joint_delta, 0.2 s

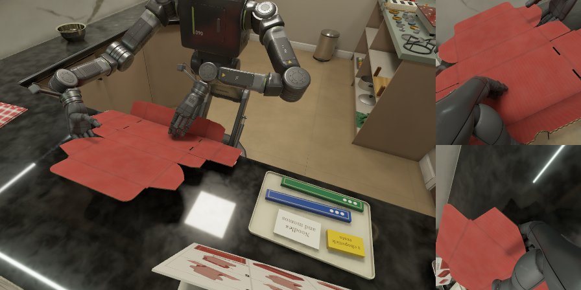R joints 56 20 -25 52 76 -67 82, 678 -136 91, 16 98 -9, 50 -16 -85, 69, tips 15 5 124, 21 89 125, 4 89 125, -12 90 122, -28 92 108. L joints 64 38 -81 120 30 -71 90, 441 39 27, 3 -31 -95, -100 1 -3, 96, tips 20 19 121, 21 -106 124, 4 -106 125, -11 -103 122, -28 -104 102. Torso joints 291. Base. Camera 1055 417 621, -67 -23 -71, -37 93 4

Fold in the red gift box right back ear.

R501503499508500498486501t500500500i500500500m500500500r500500500l501501500 L515489511440610511455498t494492503i500500500m500500500r498496499 B500500500
